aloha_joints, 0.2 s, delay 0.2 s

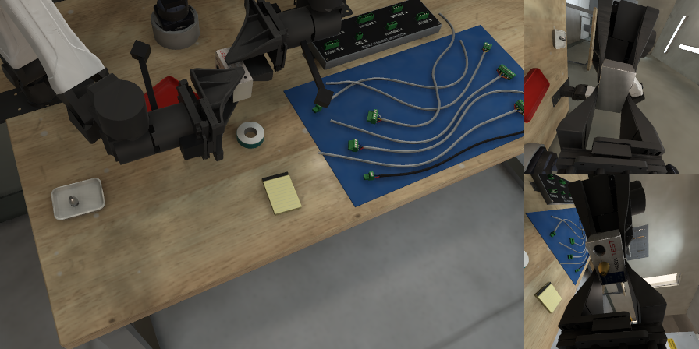R joints 20 11 126 -41 20 86, 352 -9 1015, 1 100 -4, 3 4 100, 40. L joints 30 -7 148 -52 29 -86, 328 -4 1016, -2 -100 1, 4 1 100, 40. Camera 777 -190 1540, -44 25 -86, 42 91 4
[0.528, -0.118, 2.582, -0.916, 0.511, -1.508, 0.53, 0.344, 0.188, 2.196, -0.708, 0.358, 1.504, 0.53]

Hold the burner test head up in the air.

[0.529, -0.118, 2.582, -0.915, 0.512, -1.511, 0.40, 0.344, 0.190, 2.197, -0.711, 0.358, 1.504, 0.90]
